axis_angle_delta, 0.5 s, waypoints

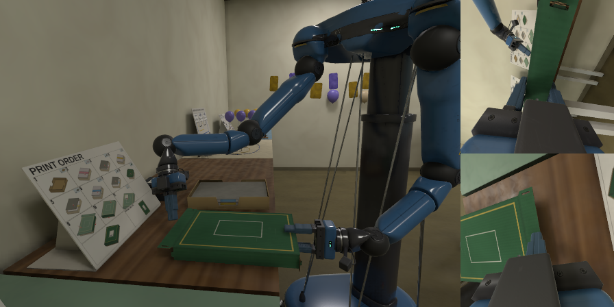R 702 -167 71, 11 47 -88, 74 -63 -24, 0. L 441 48 17, 76 -65 0, 0 0 -100, 43. Base. Camera 916 537 395, -50 -84 -19, -85 52 -4

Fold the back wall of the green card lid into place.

right position: 0.0 0.6 -3.4; rotation: -0.35 -0.24 -0.90 0.1; gripper: 0.0
left position: 0.0 0.0 0.1; rotation: -0.71 -0.70 0.01 0.1; gripper: 3.6
base: 0.0 0.0 0.0
